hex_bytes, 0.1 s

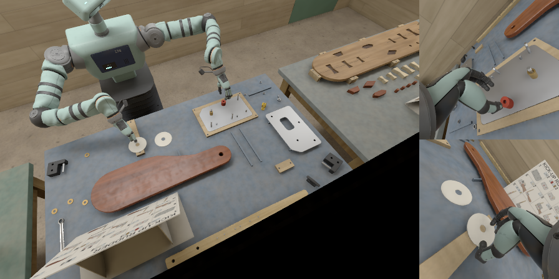R -393 797 497, 0 100 0, 64 0 -77, 26, tips 14 12 91, 14 65 92, 5 37 58. L 55 754 728, 0 100 -1, -63 1 77, 36, tips 13 -15 105, 20 -63 105, 5 -64 105. Base. Camera 845, -2 85 52, 100 3 0

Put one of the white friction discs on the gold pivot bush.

7FE8007EC800800800AEA8008008008008008008007FA80D8008008008008008008BE800800800800800800800800800800800800
